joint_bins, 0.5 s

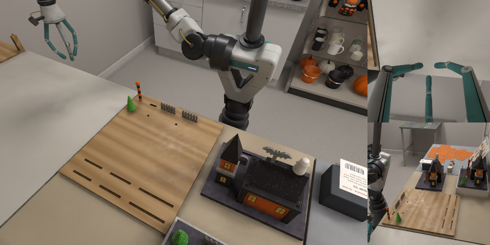R joints 44 124 -36 74 -58 96 -97, 342 -684 162, 2 5 -100, -43 -90 -5, 33, tips 0 -23 199, 20 12 199, -20 11 199. Torso joints 169. Base. Camera 857 118 651, -61 -30 -74, -46 89 1

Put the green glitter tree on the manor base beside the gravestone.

121 132 131 130 127 125 131 48 128 128 128 128 128 128 128 128 128 128 128 128 128
